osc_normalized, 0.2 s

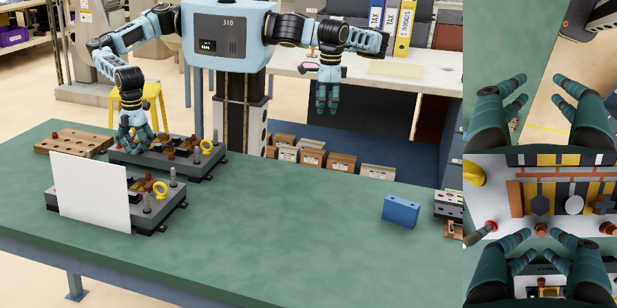R 516 -109 75, 1 2 -100, 0 100 2, 28, tips 19 -21 131, 19 23 132, -19 13 129, -19 -13 129. L 308 423 218, 0 1 -100, -95 -30 0, 38, tips 19 27 131, 19 -27 131, -19 -27 131, -19 28 131. Base. Camera 1655 651 717, -84 -33 -44, -37 93 1

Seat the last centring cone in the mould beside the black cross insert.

[-0.010, -0.128, 0.201, -0.002, 0.001, 0.057, 0.35, 0.000, 0.000, 0.000, 0.000, -0.015, -0.001, 0.000, 0.022, 0.006, 0.000, -0.016, 0.003, 0.000, 0.000, 0.000, 0.000, 0.000, 0.000, 0.31, 0.000, 0.000, 0.000, 0.000, 0.000, 0.000, 0.000, 0.000, 0.000, 0.000, 0.000, 0.000, 0.000, 0.000, 0.000]
